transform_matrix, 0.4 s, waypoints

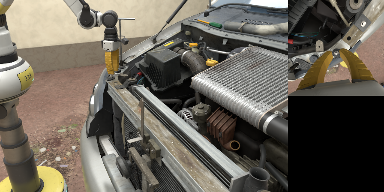R 592 10 1059, 0 0 -100, -30 -95 0, 24. Camera 755 -1155 1480, -1 90 -43, 100 1 0
matrix: 0.955 -0.297 0.004 0.592 -0.297 -0.955 -0.002 0.010 0.004 0.000 -1.000 1.059; gripper: 0.024

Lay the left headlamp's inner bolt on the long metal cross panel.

matrix: 0.963 -0.270 0.003 0.591 -0.270 -0.963 -0.001 0.012 0.003 0.001 -1.000 1.035
